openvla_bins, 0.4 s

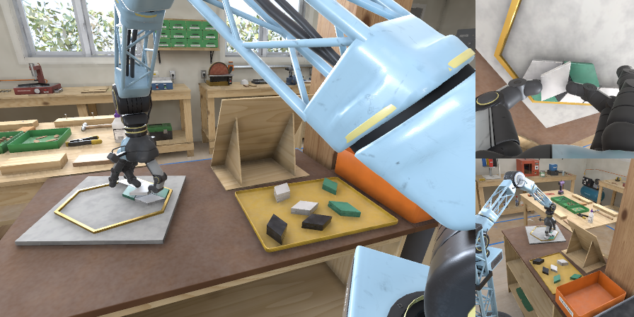R -291 93 800, -1 92 39, -89 -19 42, 38, tips 0 -33 158, 30 110 168, 0 29 160, -30 113 166. Base. Camera 1329, 1 -92 -39

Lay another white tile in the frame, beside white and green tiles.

55 116 154 127 200 159 39 128 128 128 128 128 128 128 128 128 128 128 128 128 128 128
